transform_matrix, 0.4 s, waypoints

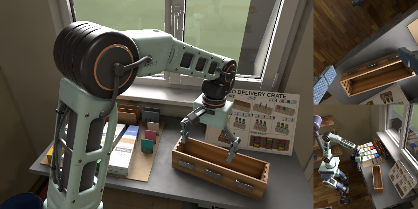R 463 -90 319, 0 0 -100, 0 100 0, 138. Base. Camera -68 -263 846, 69 47 -55, 56 -83 -1
matrix: -1.000 0.000 0.001 0.463 0.000 1.000 0.002 -0.090 -0.001 0.002 -1.000 0.319; gripper: 0.138
base: 0.000 0.000 0.000

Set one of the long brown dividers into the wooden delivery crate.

matrix: -1.000 0.000 0.000 0.463 0.000 1.000 0.000 -0.089 0.000 0.000 -1.000 0.319
base: 0.040 0.060 0.110
